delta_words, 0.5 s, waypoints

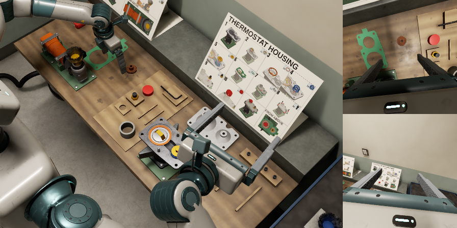R 161 751 447, 59 29 75, 79 0 -62, 128. L -233 1298 1085, 7 100 5, 62 -1 -79, 125. Base. Camera 2234, 0 84 54, 100 0 0

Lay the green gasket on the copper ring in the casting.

R right 0 L left 67 down 57 away 119 tipnear 3 ccw 5 tipleft 4 B500500500
